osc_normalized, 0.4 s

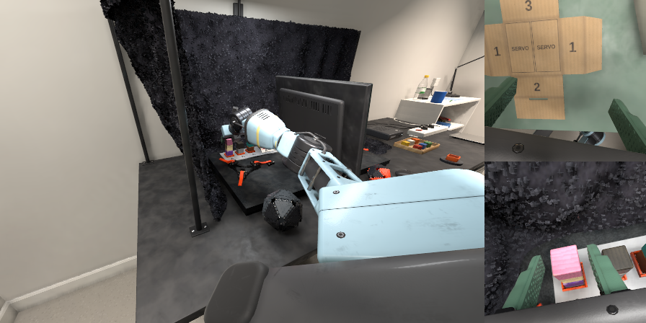R 555 -846 873, 54 -52 -67, -69 -72 0, 52. L 355 223 946, 2 21 -98, 51 -84 -17, 110. Base. Head -69 27. Camera 190 -85 1190, 32 -83 -46, -93 -36 0

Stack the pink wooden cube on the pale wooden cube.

[0.029, 0.021, 0.220, 0.079, 0.082, -0.060, -0.67, 0.000, 0.000, 0.000, 0.000, 0.000, 0.000, -1.00, 0.000, 0.000, 0.000, 0.000, 0.000]
